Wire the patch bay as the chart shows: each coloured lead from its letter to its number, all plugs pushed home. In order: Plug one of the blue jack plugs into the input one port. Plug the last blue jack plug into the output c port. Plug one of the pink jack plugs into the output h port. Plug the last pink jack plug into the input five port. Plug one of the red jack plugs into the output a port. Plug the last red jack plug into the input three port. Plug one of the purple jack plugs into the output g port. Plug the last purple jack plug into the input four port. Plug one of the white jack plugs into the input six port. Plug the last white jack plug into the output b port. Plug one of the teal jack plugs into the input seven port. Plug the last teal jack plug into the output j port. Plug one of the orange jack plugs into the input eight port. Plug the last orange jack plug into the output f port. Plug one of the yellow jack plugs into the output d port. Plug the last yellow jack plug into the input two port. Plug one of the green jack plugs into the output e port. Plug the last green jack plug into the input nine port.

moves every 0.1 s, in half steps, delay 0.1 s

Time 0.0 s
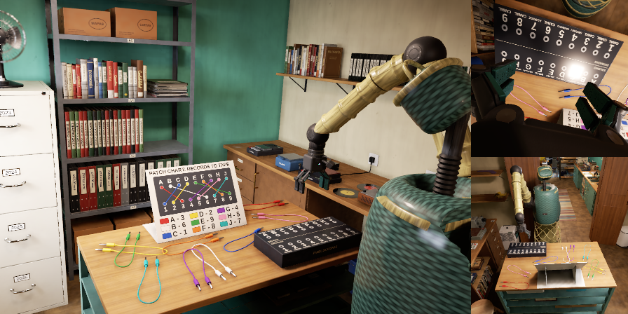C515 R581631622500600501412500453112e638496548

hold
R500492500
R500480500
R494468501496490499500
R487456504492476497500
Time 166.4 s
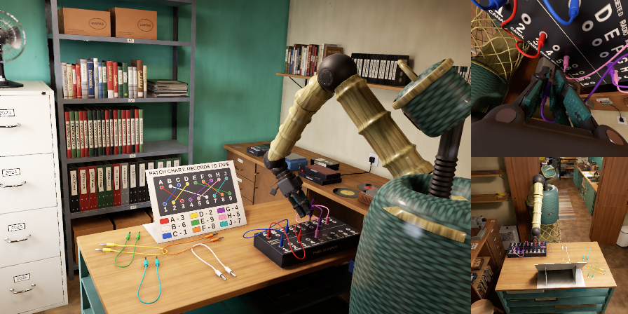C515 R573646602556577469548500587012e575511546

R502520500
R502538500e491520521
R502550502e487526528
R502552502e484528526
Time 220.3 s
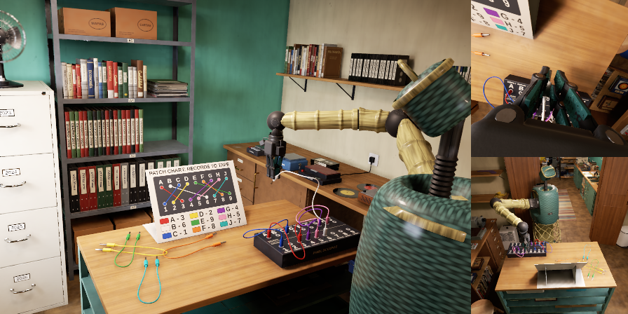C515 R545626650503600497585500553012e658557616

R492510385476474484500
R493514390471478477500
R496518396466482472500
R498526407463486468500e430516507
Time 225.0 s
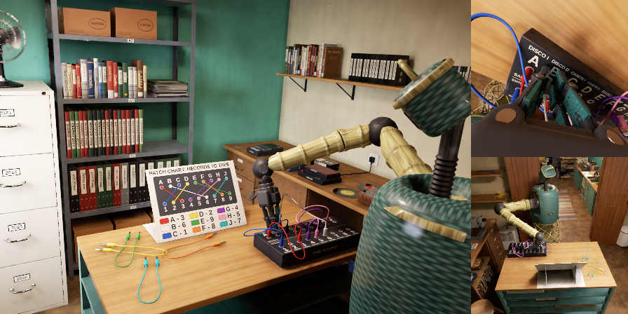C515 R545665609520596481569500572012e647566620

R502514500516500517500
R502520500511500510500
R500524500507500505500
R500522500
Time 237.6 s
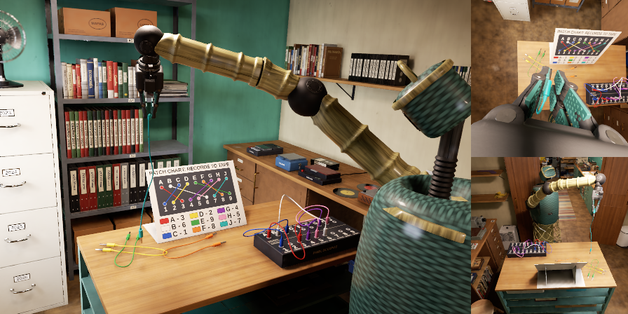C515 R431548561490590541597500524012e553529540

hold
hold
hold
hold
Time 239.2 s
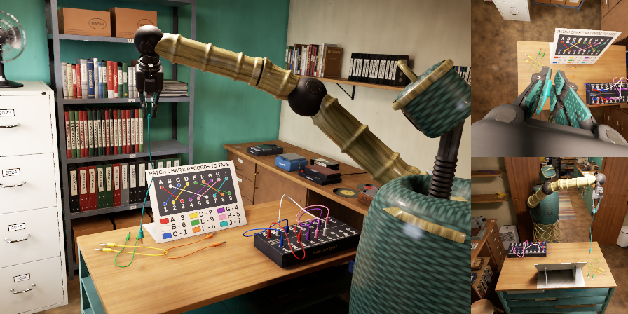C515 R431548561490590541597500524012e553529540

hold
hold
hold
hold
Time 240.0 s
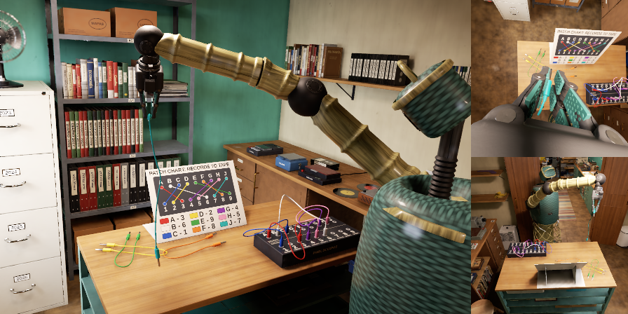C515 R431548561490590541597500524012e553529540

hold
hold
hold
hold
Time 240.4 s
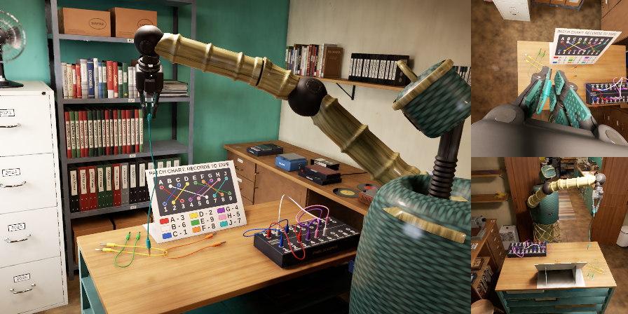C515 R431548561490590541597500524012e553529540

hold
hold
hold
hold
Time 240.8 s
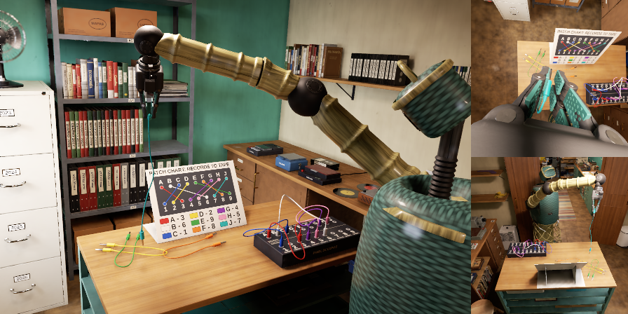C515 R431548561490590541597500524012e553529540

hold
hold
hold
hold
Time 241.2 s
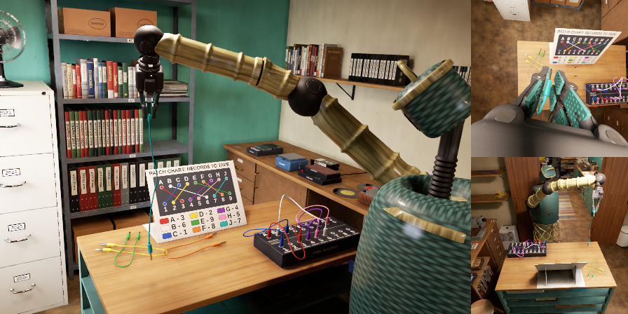C515 R431548561490590541597500524012e553529540

hold
hold
hold
hold
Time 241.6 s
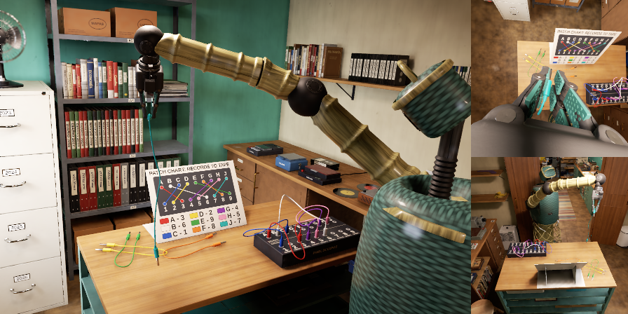C515 R431548561490590541597500524012e553529540

hold
hold
hold
hold
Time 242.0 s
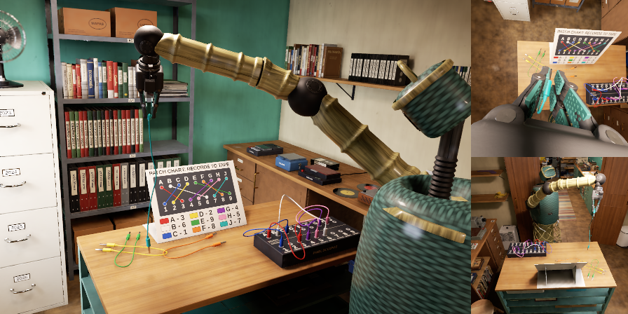C515 R431548561490590541597500524012e553529540

hold
hold
hold
hold
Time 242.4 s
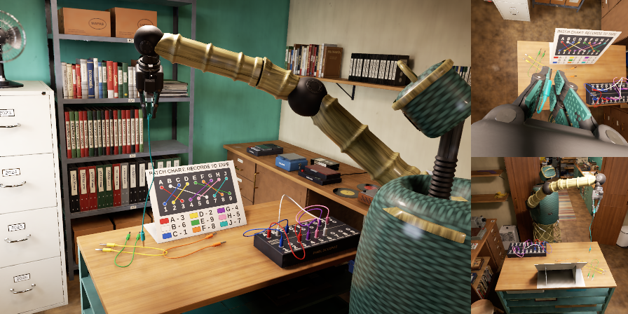C515 R431548561490590541597500524012e553529540

hold
hold
hold
hold
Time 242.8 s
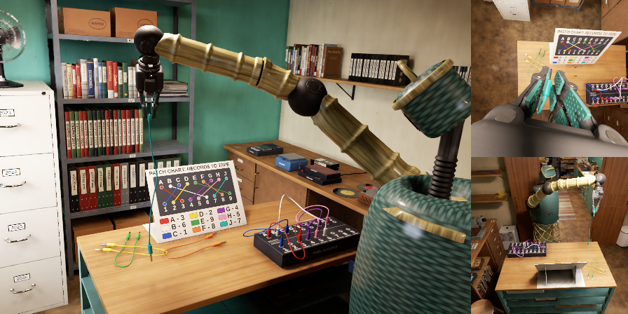C515 R431548561490590541597500524012e553529540

hold
hold
hold
hold
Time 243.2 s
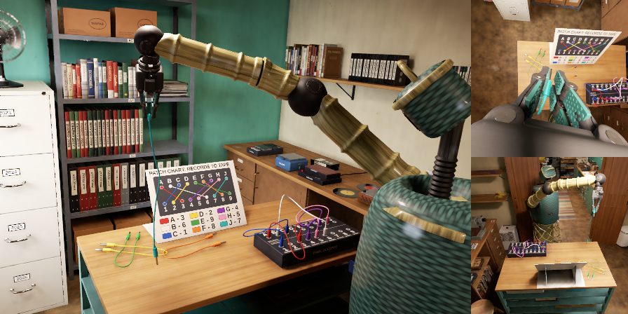C515 R431548561490590541597500524012e553529540

hold
hold
hold
hold
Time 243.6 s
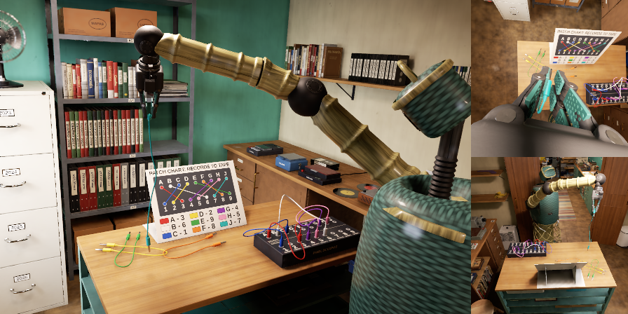C515 R431548561490590541597500524012e553529540

hold
hold
hold
hold
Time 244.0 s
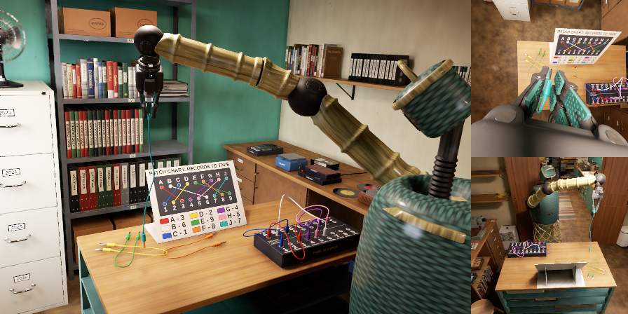C515 R431548561490590541597500524012e553529540

hold
hold
hold
hold
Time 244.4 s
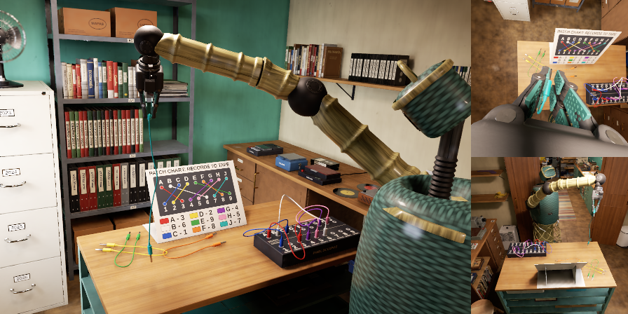C515 R431548561490590541597500524012e553529540

hold
hold
hold
hold
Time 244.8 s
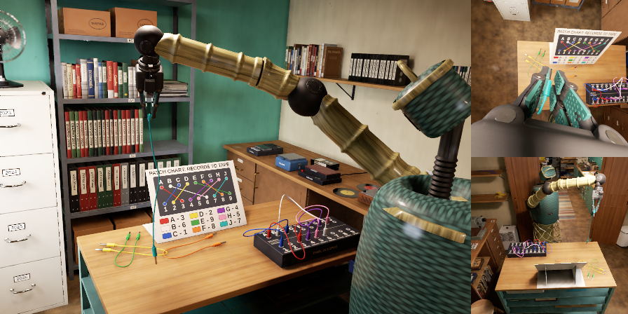C515 R431548561490590541597500524012e553529540

hold
hold
hold
hold
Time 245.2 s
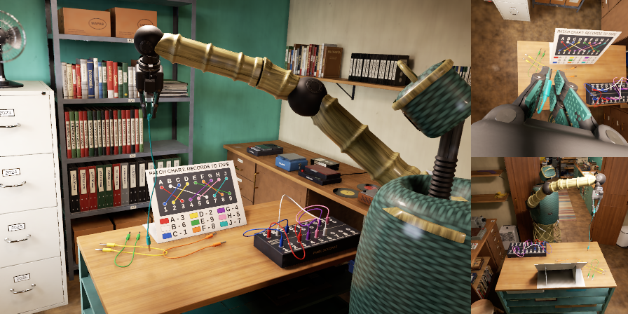C515 R431548561490590541597500524012e553529540

hold
hold
hold
hold
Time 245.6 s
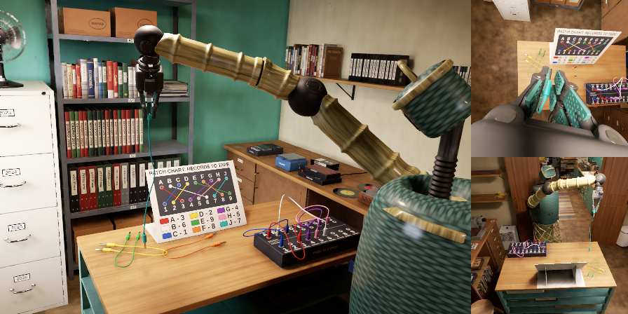C515 R431548561490590541597500524012e553529540

hold
hold
hold
hold
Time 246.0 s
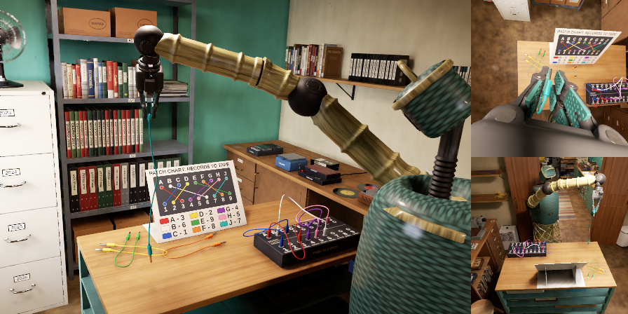C515 R431548561490590541597500524012e553529540

hold
hold
hold
hold
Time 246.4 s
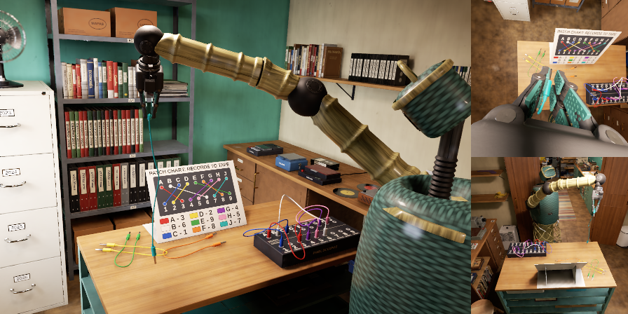C515 R431548561490590541597500524012e553529540

hold
hold
hold
hold
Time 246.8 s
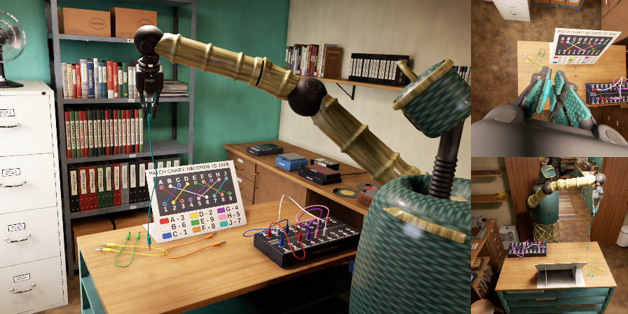C515 R431548561490590541597500524012e553529540

hold
hold
hold
hold
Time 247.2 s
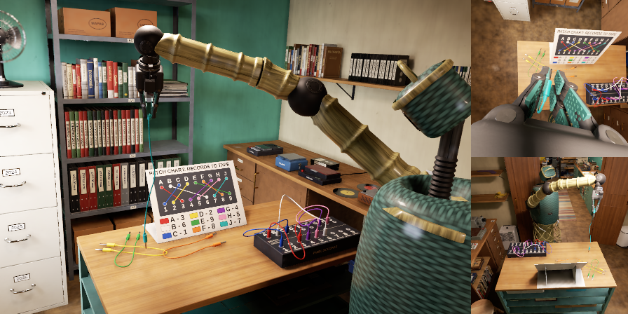C515 R431548561490590541597500524012e553529540

hold
hold
hold
hold
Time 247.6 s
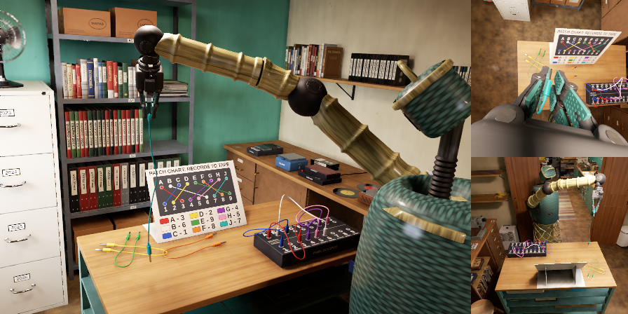C515 R431548561490590541597500524012e553529540

hold
hold
hold
hold
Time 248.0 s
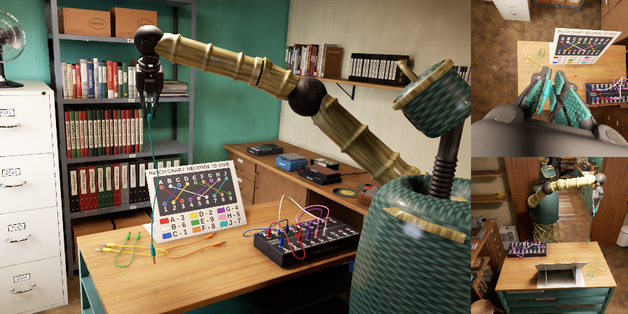C515 R431548561490590541597500524012e553529540

hold
hold
hold
hold
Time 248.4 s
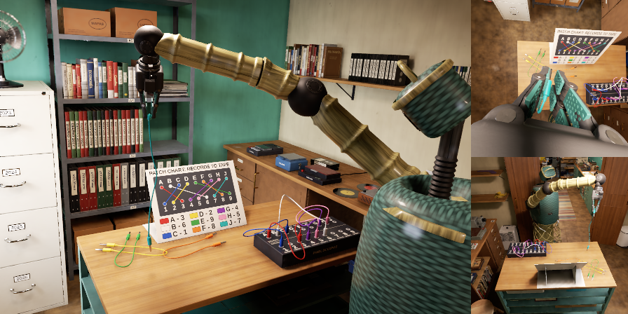C515 R431548561490590541597500524012e553529540

R505500505498502500500
R511500510498504500500
R521500520498506500500
R532502527496510499500
